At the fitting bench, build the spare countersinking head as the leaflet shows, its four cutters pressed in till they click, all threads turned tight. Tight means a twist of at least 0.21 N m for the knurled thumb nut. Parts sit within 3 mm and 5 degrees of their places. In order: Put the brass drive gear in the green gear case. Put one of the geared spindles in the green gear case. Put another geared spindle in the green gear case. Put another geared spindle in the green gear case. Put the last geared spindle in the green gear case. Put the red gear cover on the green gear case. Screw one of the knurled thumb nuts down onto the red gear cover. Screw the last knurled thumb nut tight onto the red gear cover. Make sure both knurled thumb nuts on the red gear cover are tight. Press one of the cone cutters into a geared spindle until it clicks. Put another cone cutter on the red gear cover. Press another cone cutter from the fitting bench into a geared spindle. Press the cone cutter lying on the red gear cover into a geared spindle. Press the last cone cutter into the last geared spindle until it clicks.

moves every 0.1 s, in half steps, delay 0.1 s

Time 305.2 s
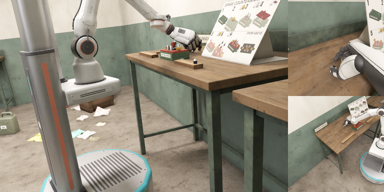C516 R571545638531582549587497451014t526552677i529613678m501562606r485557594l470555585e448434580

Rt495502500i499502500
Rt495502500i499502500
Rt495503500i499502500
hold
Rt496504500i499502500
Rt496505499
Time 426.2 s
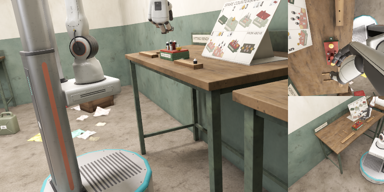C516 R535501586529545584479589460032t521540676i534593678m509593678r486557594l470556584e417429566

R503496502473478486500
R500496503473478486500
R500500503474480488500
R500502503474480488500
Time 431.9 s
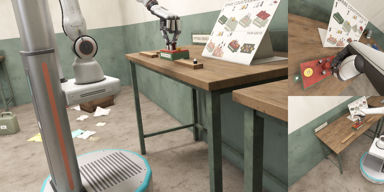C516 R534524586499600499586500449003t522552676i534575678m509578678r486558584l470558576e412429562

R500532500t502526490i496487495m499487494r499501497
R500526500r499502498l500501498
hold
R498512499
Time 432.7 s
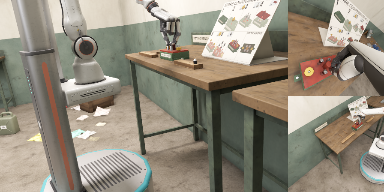C516 R534525586499600498586500449002t522552676i533574678m508577677r486561580l469560572e412429562

Rt501513496i498493497m500493497
Rt500499500i500499500m500499500
Ri500501500m500501500
Rt500499500i500502500m500502500
R500500500t500499500i500503500m500503500
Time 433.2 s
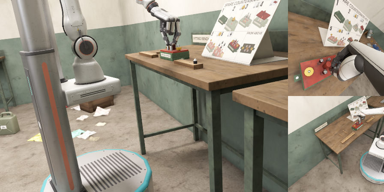C516 R534525586499600498586500449005t522550676i534575678m508578678r486561580l469560572e412429562

Rt500498500i500503500m500503500
Rt500491500i501514501m500510500r500500504l501498504
Rt500488500i501519499m501514500r500498505l500498504
Rt500491500i499514499m501511500r500497510l501497508
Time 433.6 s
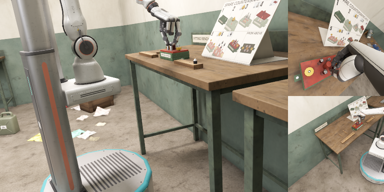C516 R534525586499600498586500449019t522545676i534585679m508586678r486560582l469558574e413429562

Rt500498500i499505499m501505500l500499505
Ri499499500r500500505l500500504
Rr500500503l500500502
Rr500500503l501500502
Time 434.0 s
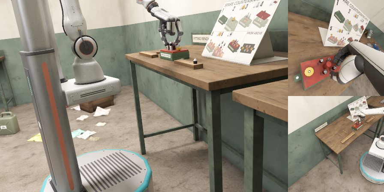C516 R534525586499600499586500449032t522540676i533593678m509594678r486558591l469557581e413429562

Rl501500502
Rr500500502l501500502
Rl500499502
R500488500
R500468500
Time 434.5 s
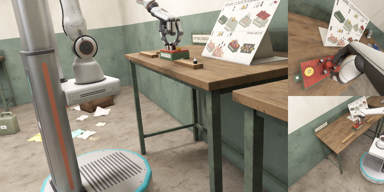C516 R534525586499600498586501449032t522540676i533593678m509594678r486557594l469556584e412429562

R501454488500494500500l501500500
R503450470500486500500
R508464448501478498500
R510490432503470500500
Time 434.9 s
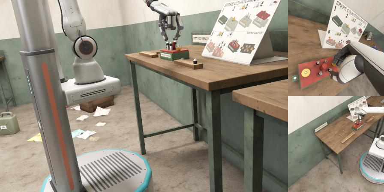C516 R535516582499600498590500455032t522540676i533593678m509594678r486557594l470556584e406430561

R510510425503464500500
R512514426500466497500
R511512430500468497500
R510510435500470497500
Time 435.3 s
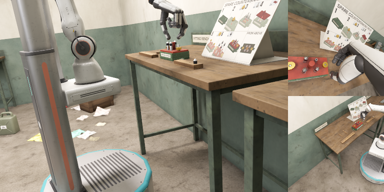C516 R537517566499600499598501480032t522540676i533593678m509594678r486558594l470556584e404430565

R511510437501474496500
R509510439500474497500
R510510442500474497500
R510510442500472497500
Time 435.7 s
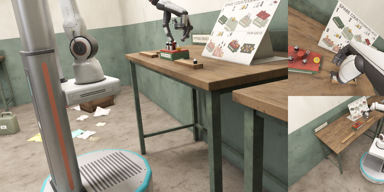C516 R540519553501600499600499500032t522540676i533593678m509594678r486558594l470556584e409430568

R511510437500470497500
R511510433500470497500
R512512429501468498500
R513512424500466497500
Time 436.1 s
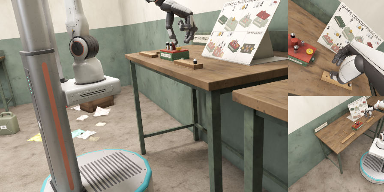C516 R542522539502600500597498523032t522540676i533593678m509594678r486558594l470556584e421429565

R513514421500464497500
R513514421500464497500
R512514419500462500500
R512514419500462500500
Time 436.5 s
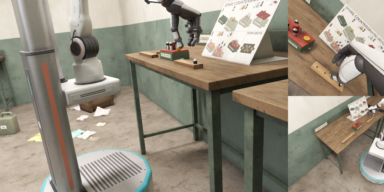C516 R545525522504600501588496548032t522540676i533593678m509594678r486558594l470556584e437431554

R513514421501464498500
R511512427500468497500
R510518442498474499500
R506526466499484502500
